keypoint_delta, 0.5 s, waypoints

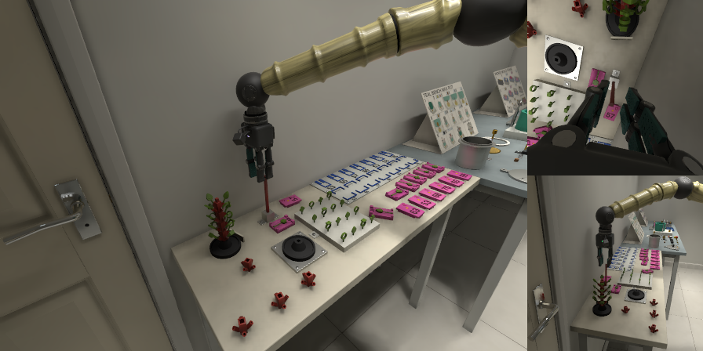R -31 327 657, 1 100 0, -57 0 82, 30. Camera 506, -3 46 89, 100 7 0

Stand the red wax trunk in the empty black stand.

R501532496498500500498500500
